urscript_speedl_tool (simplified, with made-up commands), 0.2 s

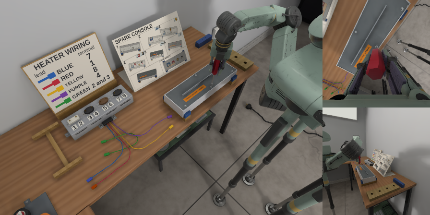R 240 739 755, -1 100 4, 96 2 -26, 28. Base. Camera 960, -2 81 59, 100 2 0

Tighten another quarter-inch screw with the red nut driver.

speedl(in_tool([0.005, 0.018, 0.002, 0.07, -0.06, -2.17]), a=5)
rq_move(255)
set_base([0.000, 0.000, 0.00])
